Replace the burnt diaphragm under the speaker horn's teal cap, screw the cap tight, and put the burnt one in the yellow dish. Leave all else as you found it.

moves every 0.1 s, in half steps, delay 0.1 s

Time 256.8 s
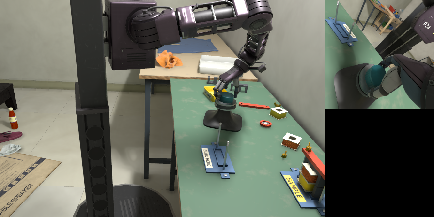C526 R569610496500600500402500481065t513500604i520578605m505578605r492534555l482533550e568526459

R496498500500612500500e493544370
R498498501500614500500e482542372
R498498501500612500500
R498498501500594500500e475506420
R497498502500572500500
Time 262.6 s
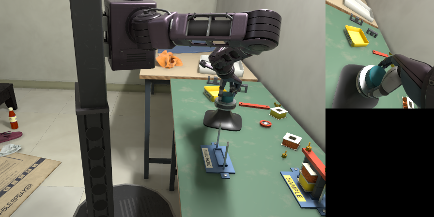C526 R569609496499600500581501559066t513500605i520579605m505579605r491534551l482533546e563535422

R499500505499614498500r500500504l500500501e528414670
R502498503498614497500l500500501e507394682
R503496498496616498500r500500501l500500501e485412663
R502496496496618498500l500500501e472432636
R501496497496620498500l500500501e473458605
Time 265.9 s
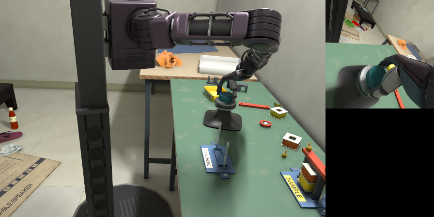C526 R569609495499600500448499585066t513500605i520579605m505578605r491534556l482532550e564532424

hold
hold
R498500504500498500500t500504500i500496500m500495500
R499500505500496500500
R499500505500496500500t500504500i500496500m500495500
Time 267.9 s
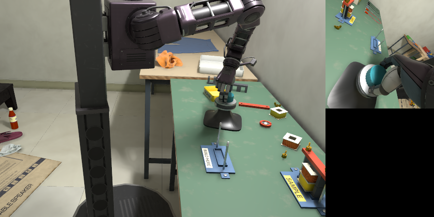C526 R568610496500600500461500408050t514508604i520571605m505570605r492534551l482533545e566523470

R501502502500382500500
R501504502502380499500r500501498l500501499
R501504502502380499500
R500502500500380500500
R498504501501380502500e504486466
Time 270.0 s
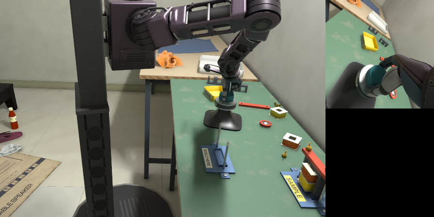C526 R569610496501600500548500588050t514507605i520570606m505569605r492535547l482535543e562521426

R496494500501514502500t500496500i500504500m500504500e498518480
R496496500501534502500t500493500i500507500m500509500r500500501l500500501e501542477
R497498502500556500500t499495500i500507500m501508500r500498503l500498504e505568476
R497500502500580500500i500504500m501505500r500499505l500499503e511592491
R498500501500598500500t499500500m501501500l501498503
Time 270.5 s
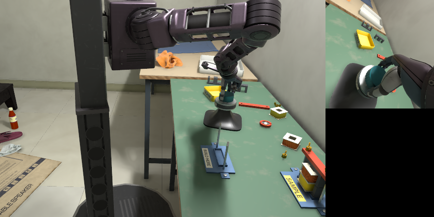C526 R569609496500600500565500576065t514500605i520578606m505578606r492535548l482534544e562528422

R498500501500608500500t499501500r500500502l501499504e533528578
R498500504500610500500i500499500r500500502e535448639
R498500504497610499500e520398677
R503498501496612498500r500500502e497396677
R502496496496614498500l500500501e478416655
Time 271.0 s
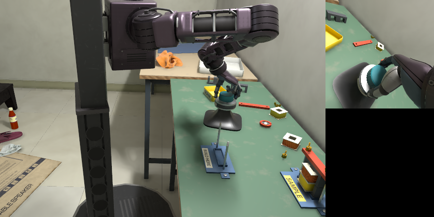C526 R568610496498600501600502500066t513500605i520578606m506579606r492534553l482532549e569528445

R502496496498616497500r500500502e473442622
R502496499498614497500e472462596
R501498502499614498500e483488563
R501496502498614501500e491502537
R500498500498614501500e497510523
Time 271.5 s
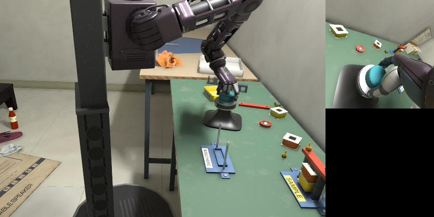C526 R569609496500600500556500417066t513500605i520578606m506579606r492534555l482532550e563516472

R500498500500612500500
R498500501500612500500
R497500499500612500500
R497500499500612500500
R497500502500612500500
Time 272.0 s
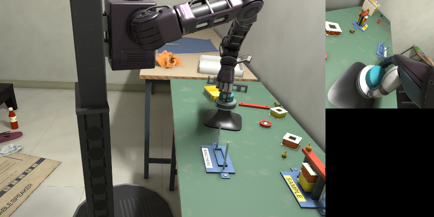C526 R569609496500600500464500407066t513500605i520578606m506579606r492534555l482532550e565521472

R497500502500610500500
R498498501500610500500
R498498501500612500500
R497500499500612500500e507518406
R496500500500612500500e502536382
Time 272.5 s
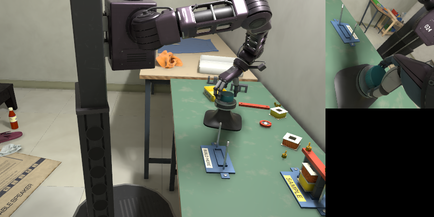C526 R569609496500600500403500475066t513500605i520578606m506579606r492534555l482532550e568525458

R497500499500612500500e493548370
R497498499500612500500e483536381
R498498501500612500500e475516395
R497498502502610499500e471500413
R497498502502594499500e473500432
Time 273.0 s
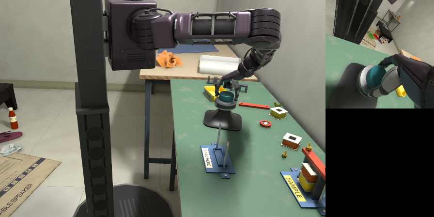C526 R569609496500600499424501565066t513500605i520578606m506579606r492534555l482532550e566533431

R497498502503570501500e478500450
R498498504501540502500
R499498503500518500500e495504487
hold
R498500501500500500500
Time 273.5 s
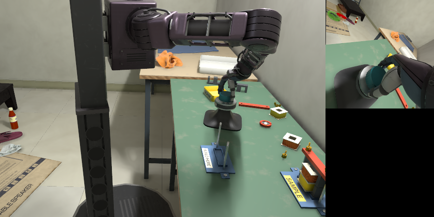C526 R569609496500600500467500594066t513500605i520578606m506579606r492534555l482532550e562532420

hold
hold
R499498503500498500500t500504500i500496500m500495500
hold
R499500503499496498500
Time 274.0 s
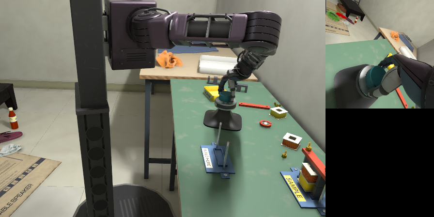C526 R569609496500600500466499594062t513502605i520576606m506576606r492534555l482532550e562533420

R498500501499492498500t500504500i500496500m500495500
R498502501500478500500m500495500
R498502501500458500500t500504500i500496500m500495500
R498504501500428500500t499499500i500496500m500500499
R498502501500404500500t499500500i499500500m500499500
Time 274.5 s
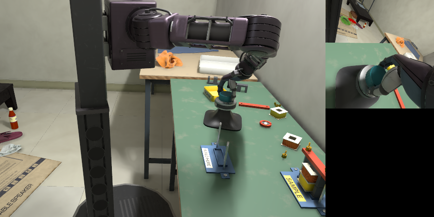C526 R569610496500600500448500585053t513506605i520572606m505571606r492534555l482532550e563536421

R498504501498390501500t500509500i499496500m500494499r500500499l500501499
R498504501500386500500t501518498i499492499m500490498r500500497l500500498e527508593
R497502502500386500500t501523497i499488499m500487497l501500498e523478604
R497502502499388498500m500488498l501500498e515452616
R498502501499388498500t500524496i499488499m500487498r500500498l501501498e506442619
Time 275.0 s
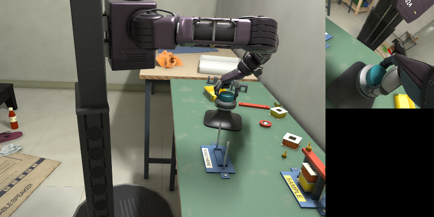C526 R569610496500600501400499510050t513507605i520571605m505570605r492534553l482533548e569539440

R498502501499388498500r500500498e495442616
R500502500499386498500r500500498l500500498e484442610
R500502500499386498500e479450597
R500502500499386498500t499523497r499500498l500500498
R500502500499386498500
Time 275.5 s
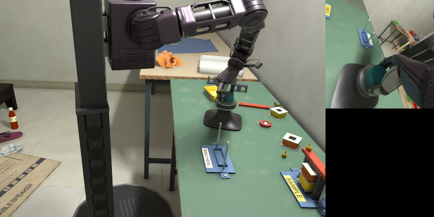C526 R569610496500600500434500424050t513508605i520571605m505570605r492534550l482533545e567525467

R500502500499386498500i499487499r500500498l500501498e482470538
R501502502502386499500
R501502502502386499500
R499502503500386500500t502523496i499488499r500501499l500501499
R498502501500388500500
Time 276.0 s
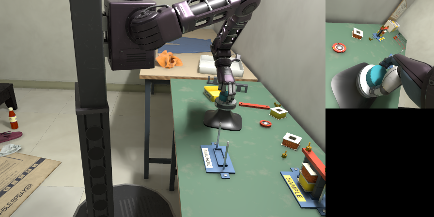C526 R569610496500600500524500403050t511508605i520570605m505570605r492534548l482534543e563518475

R498502501500386500500
R498502501503386501500e504484466
R498502501501386502500t503523497r499501499e519506432
R498502501503388501500e520512415
R498502501503392501500e515510406
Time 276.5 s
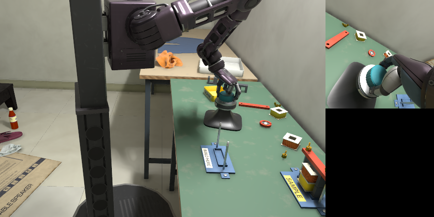C526 R569610496500600499593500464050t512507604i520570605m505570605r492535547l482535543e563513470

R497496502501414502500e510512409
R495492503501438502500e508518413
R497490502500460500500e504516431
R497490502502474499500e500508452
R497494502502486499500e500502475
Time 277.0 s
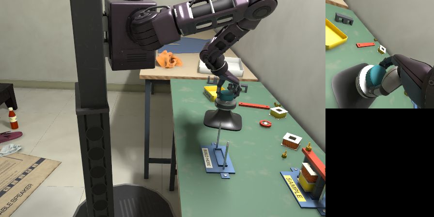C526 R569609496500600499598500522050t513507605i520570605m505569605r491536547l482535543e566517449

hold
hold
hold
R498484501t503524497i498489499r500501500e497498483
R502470499e494496465
R511462487e488496442
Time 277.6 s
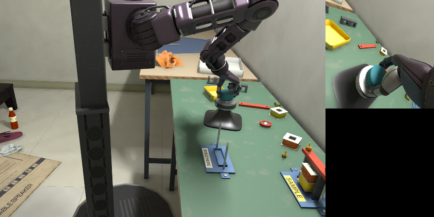C526 R569608496500600500597500526050t513507605i520570605m505569605r491536547l482535543e566517445

R523466471e483500422
R539478452e478522397
R555494434t500524496e471544381
R565504424500498500500e460560373
R567512420e452568380
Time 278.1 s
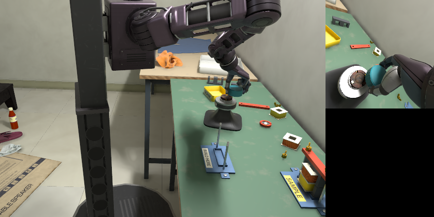C526 R576601488500600500597500526050t514507605i520570605m505569605r491536547l482535543e561520425

R563532425500498500500e454574404
R555556434e464578433
R542580448499498498500e476582458
R531594462
R520594475e494566494
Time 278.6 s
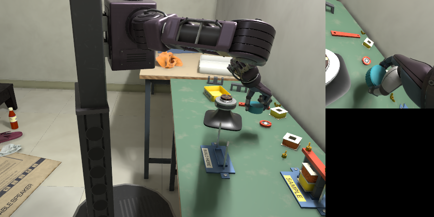C526 R591612470500600500596500527050t513507605i520570605m505569605r491536547l482535543e552538404

R514586485e500558504
R507570492
R502556496
R500540500500500500500
R498528501
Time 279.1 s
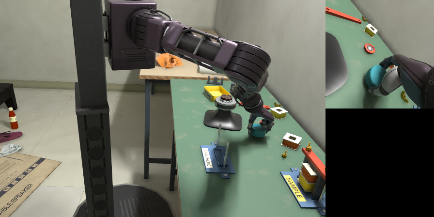C526 R595631466500600500596500528050t513507605i520570605m505569605r491536547l482535543e552551405

hold
R498504501
Rt500524497
hold
R498504501
R501500502500500500500
hold
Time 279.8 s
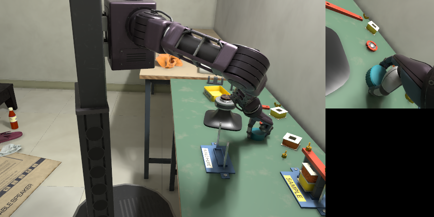C526 R595635466500600500596500528050t513507605i520570605m505569605r491536547l482535543e553553406

hold
R498500501
hold
R498500501
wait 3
Rt500520497i499491499m501491498
Rt500508500i499497500m500496500
Rt500499500i500501500m500501500
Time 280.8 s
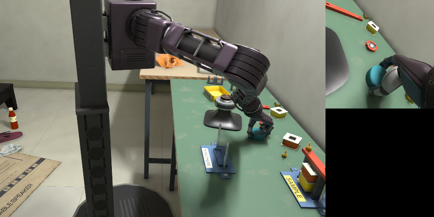C526 R595634466500600501596500528050t512507605i520570605m505569605r491536547l482535543e553553406

Rt500497500i500503500m500503500
Rt500495500i500505500m500505500
Rt501492500i500510500m500510500r500500502l500499501
Rt501494500i500507500m500511500r500498505l500498505
Rt500497500m500510500r500499503l500499503
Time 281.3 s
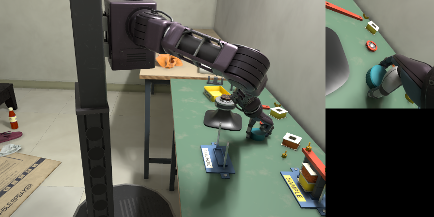C526 R595635466500600500596500528066t512499605i520578605m505577605r491536548l482534543e553553406

R501496502r500498505l500499502
R498478501t500501500m501500500r500500503l501500501
R497456502m500497500
R492428507r500500502l501500501
R487406514m500498500l500500501
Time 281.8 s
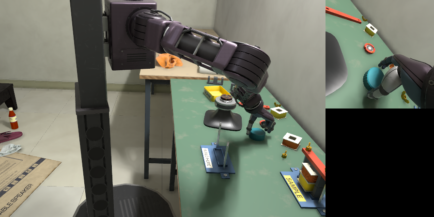C526 R595629466500600501596500528070t513499605i520580605m505582605r491535554l482533547e552551405

R479394524498502501500m500499500l500500501
R470394533498504501500l500500501
R457406550498506501500r500500501l500500501e512456514
R445424566500506500500l500500501
R433450580500506500500l500500501
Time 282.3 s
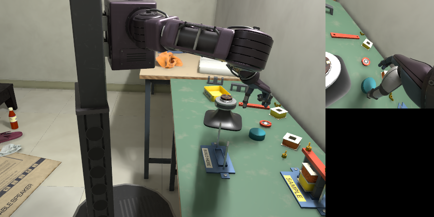C526 R588605473500600500597500525069t513499605i520580605m505580605r491534555l482533548e551541403

R426474588500506500500l500500501e556470586
R430490584e555460597
R440494573498504501500e547454602
R453496555498504501500e532458585
R466498538e519464570
